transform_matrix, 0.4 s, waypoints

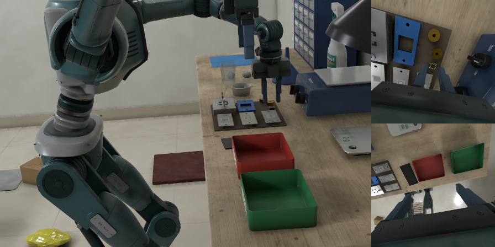R 411 -284 294, 0 0 -100, 0 -100 0, 110. L 523 108 43, 0 0 -100, 100 1 0, 29. Base. Camera 292 -1444 549, -2 94 -34, 100 0 -8
right matrix: 1.000 0.000 0.000 0.411 0.000 -1.000 0.000 -0.284 0.000 0.000 -1.000 0.294; gripper: 0.110
left matrix: -0.010 1.000 0.002 0.523 1.000 0.010 0.004 0.108 0.004 0.002 -1.000 0.043; gripper: 0.029
base: 0.000 0.000 0.000

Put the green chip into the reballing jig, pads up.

right matrix: 1.000 0.000 0.001 0.411 0.000 -1.000 0.000 -0.284 0.001 0.000 -1.000 0.294
left matrix: -0.001 1.000 0.000 0.523 1.000 0.001 -0.005 0.108 -0.005 0.000 -1.000 0.025
